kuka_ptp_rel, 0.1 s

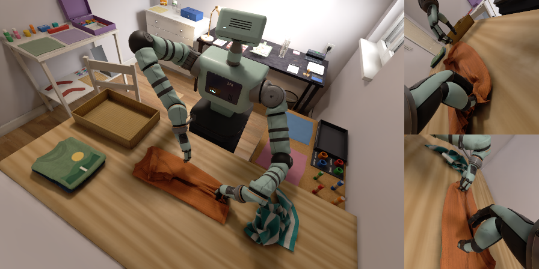R joints 123 41 -118 114 68 -27 78, 444 14 92, 0 0 -100, 64 77 0, 40, tips 13 13 105, 18 66 105, 3 66 105. L joints 37 39 -8 88 118 -118 -19, 491 245 16, 0 0 -100, -8 100 0, 3, tips 13 -35 102, 18 -50 104, 3 -50 104. Torso joints 266. Base. Camera 873 245 794, -62 -24 -75, -49 86 12

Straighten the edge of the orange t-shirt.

R: GRIP(40.9)
L: GRIP(0.0)
L: SET_thumb({thumb_x -0.8, thumb_y -1.3, thumb_z -0.2})
